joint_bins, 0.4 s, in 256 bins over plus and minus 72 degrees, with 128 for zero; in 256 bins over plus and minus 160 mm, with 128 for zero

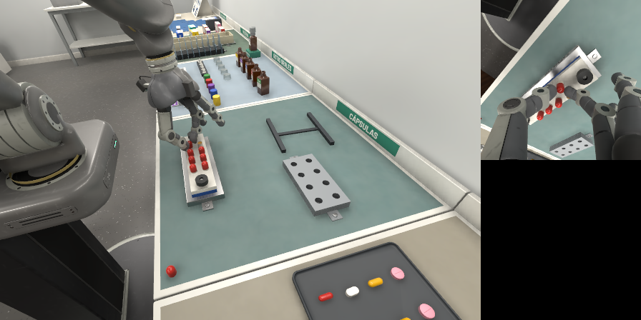R joints 85 36 111 145 -66 68 -2, 351 41 68, 7 -7 -99, 74 68 0, 12, tips 0 -19 175, 30 95 177, 0 16 178, -30 103 173. Torso joints 665. Base. Camera 361 -472 407, 18 74 -65, 96 -28 -6

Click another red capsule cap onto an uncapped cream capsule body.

129 134 126 123 133 135 116 40 128 124 128 128 145 118 128 133 128 128 138 121 128 128 128 128
